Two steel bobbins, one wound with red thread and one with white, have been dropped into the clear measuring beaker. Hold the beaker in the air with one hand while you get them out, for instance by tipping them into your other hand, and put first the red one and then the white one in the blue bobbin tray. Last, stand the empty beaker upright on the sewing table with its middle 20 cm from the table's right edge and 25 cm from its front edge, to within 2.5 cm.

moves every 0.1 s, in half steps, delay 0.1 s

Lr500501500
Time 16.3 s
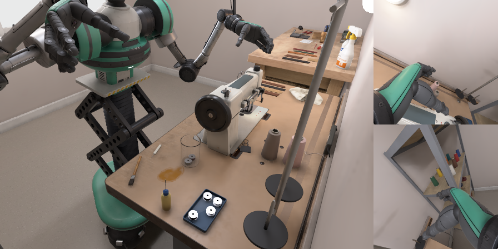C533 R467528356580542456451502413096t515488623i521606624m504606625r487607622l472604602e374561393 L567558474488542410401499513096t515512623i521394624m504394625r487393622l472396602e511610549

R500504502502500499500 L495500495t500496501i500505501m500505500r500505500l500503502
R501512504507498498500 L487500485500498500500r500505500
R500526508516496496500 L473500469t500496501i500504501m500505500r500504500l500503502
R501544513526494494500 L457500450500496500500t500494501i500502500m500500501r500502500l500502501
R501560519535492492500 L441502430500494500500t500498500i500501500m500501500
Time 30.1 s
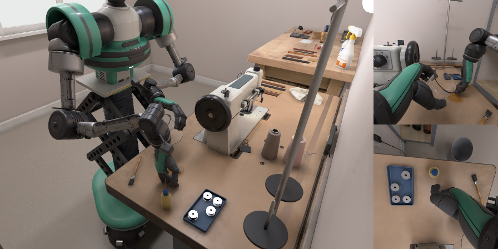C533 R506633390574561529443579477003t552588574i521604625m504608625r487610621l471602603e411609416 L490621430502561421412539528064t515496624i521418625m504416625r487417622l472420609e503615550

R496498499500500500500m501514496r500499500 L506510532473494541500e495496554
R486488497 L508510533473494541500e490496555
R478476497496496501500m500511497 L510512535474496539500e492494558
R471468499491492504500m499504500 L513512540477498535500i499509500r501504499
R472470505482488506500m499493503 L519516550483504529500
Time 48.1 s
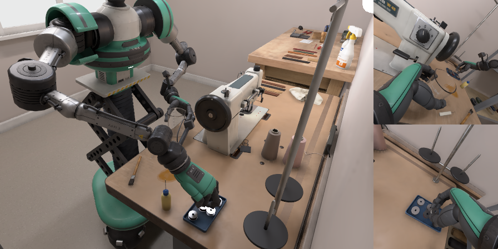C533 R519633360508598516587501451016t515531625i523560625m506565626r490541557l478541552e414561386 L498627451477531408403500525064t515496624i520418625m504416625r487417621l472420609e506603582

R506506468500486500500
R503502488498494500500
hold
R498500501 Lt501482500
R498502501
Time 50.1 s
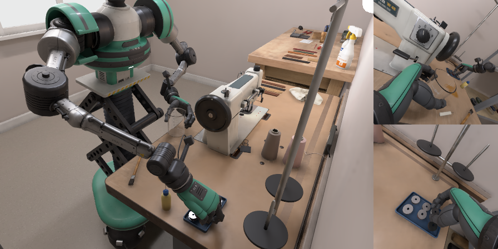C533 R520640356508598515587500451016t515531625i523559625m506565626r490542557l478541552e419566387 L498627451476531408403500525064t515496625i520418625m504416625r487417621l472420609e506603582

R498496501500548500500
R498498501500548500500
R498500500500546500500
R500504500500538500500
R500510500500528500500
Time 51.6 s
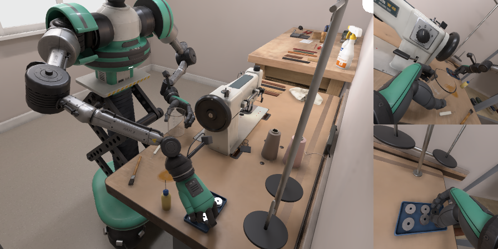C533 R520642356515598509554500416017t515530625i523559625m506564625r490542557l478541552e421565387 L498627451476531408403500525064t515496625i520418625m504416625r487417621l472420609e506604582

Rt500499499i500503500m500503500
Rt500499500i500503500m500504501
Rt500494499i500507500m500508501r500499501l500499501
Ri500508500m500509501r500500503l500499504
Rt500497499m500509501r500500504 Lt502483499
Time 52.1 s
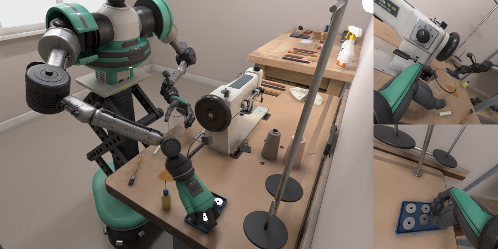C533 R520642356515598509554500416026t515526625i523565625m506568625r490542558l478541553e421565387 L498627451476531408403500525064t515496625i520418625m504416625r487417621l472420609e506604582

Rt500501500i500505500r500499503
Rm500505501r500500502l500500502
Rr500500502
R498502500i501501501r500500502l501500502
R498490500m500503502r500500502 Lt499483500
R498476500i501500501r500500502
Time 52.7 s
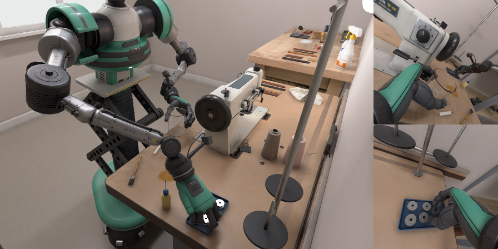C533 R520642356515598509554500416031t515525625i523570625m506573625r490541563l478540557e421565387 L498627451476531408403500525063t517495624i520418625m504416625r487417621l472420609e506604582

R500458498i500498500m500499501l500499501
R500446500m500495500r500499501
R500452500m500493499r500499501
R500464500l501500501e495480497
R500482500
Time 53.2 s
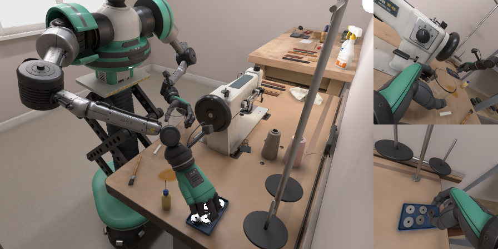C533 R520632356515598509554500416030t515525625i524569626m506571626r490541565l478539559e418561386 L498627451476531408403500525064t516496625i520418625m504416625r487417621l472420609e506604582

hold
R500502502
hold
R500498500t500497500i500502500m500502500
R498484500t500495500i500505500m500505500
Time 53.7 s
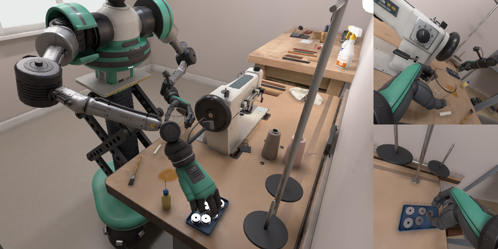C533 R520630356514598510554500416028t515525625i524569626m506569625r490540566l479539560e418559386 L498627451476531408403500525064t516496625i520418625m504416625r487417621l472420609e506603582

R497464495
R491434494500502498500
R483412492500508498500 L499498498
R469404499501518494500 L494500484500494500500
R455408505502526490500 L491500463500486500500
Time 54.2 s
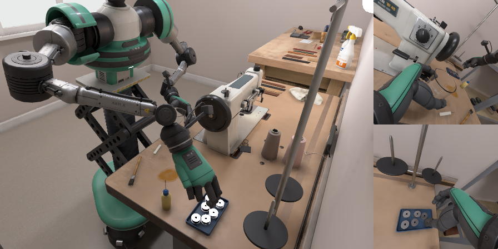C533 R517616355516598509551500414038t515520625i524574626m506574626r490540566l479539560e414556385 L498627451477531408403500525064t516496625i520418625m504416625r487417621l472420609e506604582

R444416511505534489500e436472499 L483500434500474500500
R439422514505538487500e440474502 L483502411500466500500
R439426514505540487500 L488504398500464502500
R443430513505538487500 L501504395500466500500e440540368
R456446512504528491500 L514504401500470500500e455520375
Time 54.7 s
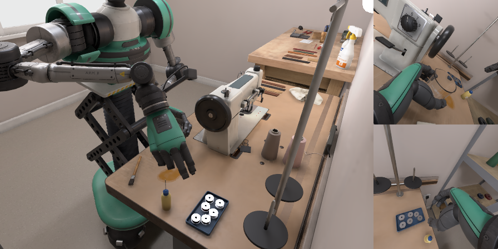C533 R502593358531595505518499402038t515520625i524574626m506574626r490540566l479539560e396549385 L496628428503531405400500497064t516496625i520418625m504416625r487417621l472420609e491619554

R471464507503518495500 L527506406500474500500t499483499e467504385
R487484503502510499500 L546508413502480500500
L563510419502486500500
L572512427500490502500e513478423
L572514435500492500500e536468429
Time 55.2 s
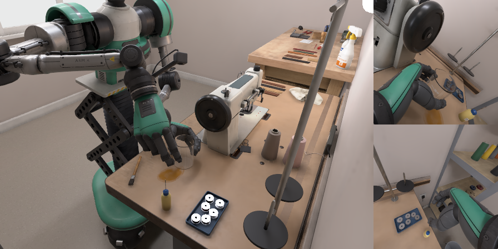C533 R498588359534594503509500400038t515520625i524574626m506574626r490540566l479539560e393548386 L507630407518531407402500481063t515495624i520418625m504416625r487417621l472420609e486619532

L560518451500494500500e544466441
R500500502 L543522469502496500500e537470458
L524522485e524482477
L509516496e515490489
L502510500500500500500e507496496
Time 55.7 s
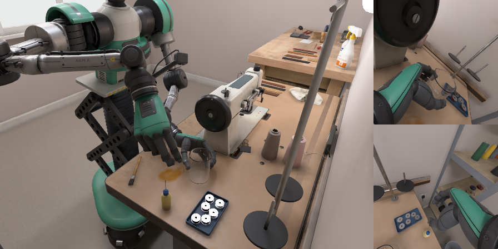C533 R498588359534594503510500400038t515520625i524574626m506574626r490540566l479539560e393548386 L518634397522531408403500477063t515495624i520418625m504416625r487417621l472420609e494612519

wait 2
Lt500487500i500507500m500503500r500503500
Lt500496500i500502500m500501500r500501500
Lt500501500i500499500m500499500r500499500l500499500
Lt500501500i500499500m500499500l500498500
Lt500501500i500498500m500498500r500498500l500497500
Lt500502500i500497500m500497500r500497500l500497500
Lt499505500i500493500m500493500r500492500l500493500
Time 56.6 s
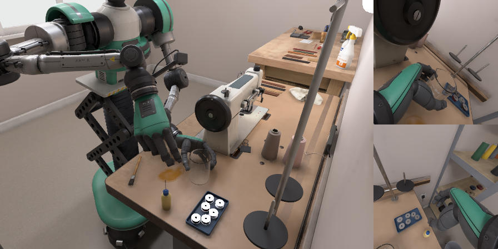C533 R498588359534594503510500400038t515520625i524574626m506574626r490540566l479539560e393548386 L518635398522531408403500477068t516498624i521416625m504414625r488415621l472418609e495611518

Lt499510500i500487500m500488500r500487500l500487498
Li500487500m500488500r500488500l501487496
Lt500503500r500492500l501491496
Ll500494497
hold
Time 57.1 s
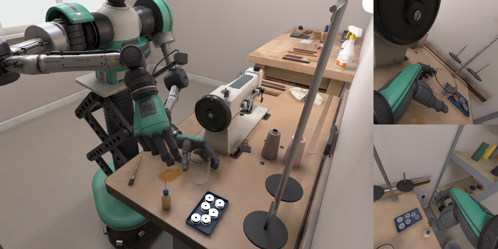C533 R498588359534594503510500400038t515520625i524574626m506574626r490540566l479539560e393548386 L518635398522531408403500477092t515507624i521400625m504400625r487400622l473402605e495611518

L500498502r500499500
L495498511e510500509
L491498527e515504522
L485496544e513512538
L475494558e508518551
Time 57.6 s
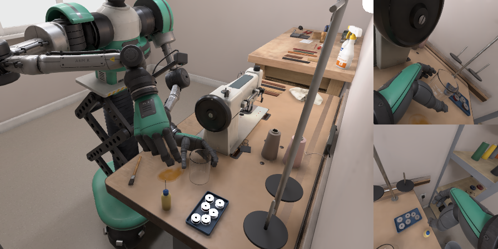C533 R498588359534594503510500400038t515520625i524574626m506574626r490540566l479539560e393548386 L517635403522531408403500477091t515506624i521400625m504400625r487399622l472400604e497612523

L462490563e501520554
L450488560e494518550
L446488553e489516543
L449488547e489512536
L460492537e489508526
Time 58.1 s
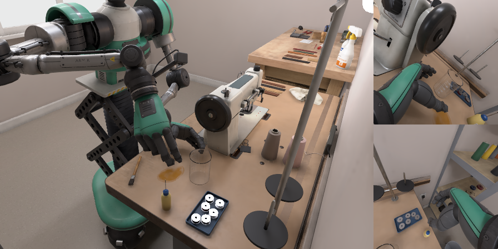C533 R498588359534594503510500400038t515520625i524574626m506574626r490540566l479539560e393548386 L505632417522531408403500477092t515506624i521400625m504400625r487399622l472400604e496617535

L473494524e494506517
L486498513
hold
hold
hold
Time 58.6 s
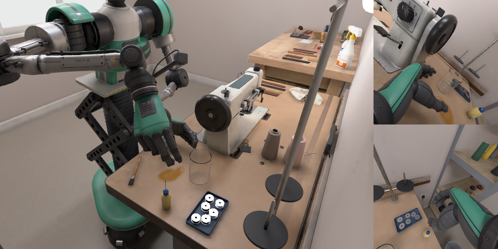C533 R498588359534594503510500400038t515520625i524574626m506574626r490540566l479539560e393548386 L501632421522531408403500477092t515506624i521400625m504400625r487399622l472400604e495617538

hold
hold
hold
hold
hold
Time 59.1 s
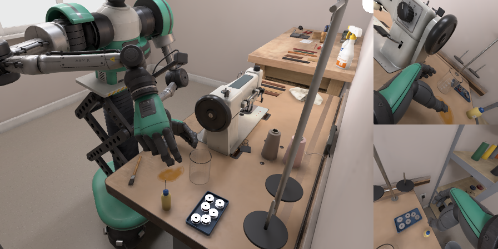C533 R498588359534594503510500400038t515520625i524574626m506574626r490540566l479539560e393548386 L501632421522531408403500477092t515506624i521400625m504400625r487399622l472400604e495617537

L500498500
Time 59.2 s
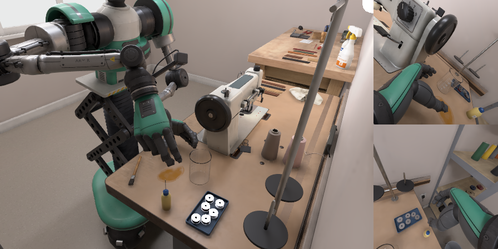C533 R498588359534594503510500400038t515520625i524574626m506574626r490540566l479539560e393548386 L501632421522531408403500477092t515506624i521400625m504400625r487399622l472400604e495617537

done
